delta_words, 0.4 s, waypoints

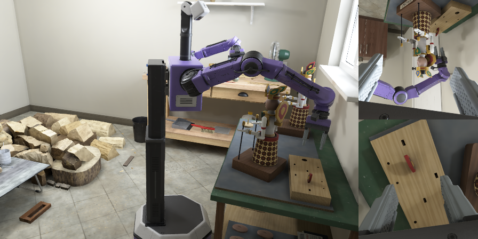R 600 516 1143, -11 98 -14, -87 -3 49, 60. L 392 287 1837, 6 58 -81, 99 -16 -4, 94. Base. Camera 750, 1 34 94, 100 -3 0

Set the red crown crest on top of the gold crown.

R right 4 down 72 near 21 tipnear 2 ccw 11 tipright 1 L right 0 tipaway 0 B500500500
